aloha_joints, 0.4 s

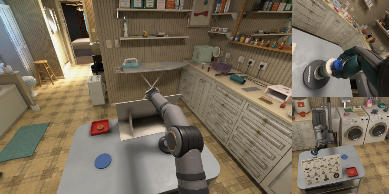R joints 12 45 18 55 -42 105 127, 526 -114 1022, 0 0 -100, -58 -81 0, 34, tips 12 16 104, 18 63 106, 3 62 105. Torso joints 541. Base. Camera 28 139 1537, 84 -19 -51, -22 -98 0
[0.206, 0.787, 0.318, 0.967, -0.729, 1.827, 2.224, 0.42, 0.012, 0.016, 0.104, 0.018, 0.063, 0.106, 0.003, 0.062, 0.105, 0.541, 0.000, 0.000, 0.000]

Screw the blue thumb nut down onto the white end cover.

[0.358, 0.476, 0.441, 1.479, -0.876, 1.323, 1.803, 0.42, 0.013, 0.016, 0.104, 0.018, 0.063, 0.106, 0.004, 0.062, 0.105, 0.542, 0.000, 0.000, 0.000]
